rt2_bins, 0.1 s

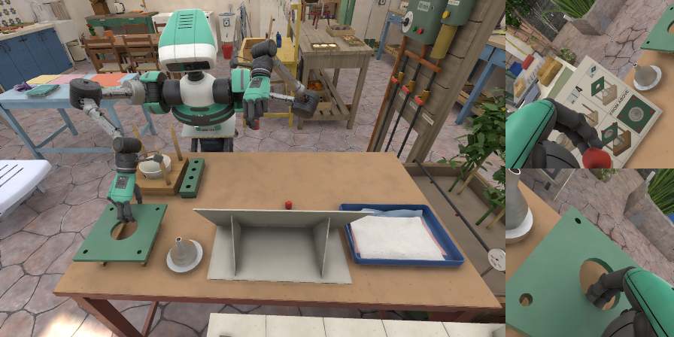R 638 -146 90, -3 -8 -100, 100 -7 -3, 58, tips 15 9 124, 23 81 125, 6 82 125, -10 42 56, -22 41 51. L 482 266 326, 14 9 -99, -93 35 -10, 17, tips 16 -29 124, 24 -60 125, 7 -61 125, -10 -43 56, -22 -42 51. Base. Camera 1163 283 696, -77 -3 -63, -2 100 -3

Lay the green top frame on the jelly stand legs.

0 128 128 140 128 128 128 140 128 128 128 128 128 128 128 128 128 128 128 128 128 128 128 129 126 129 128 128 126 251 128 128 128 128 128 128 128 128 128 128 128 128 128 128 128 128 128 128
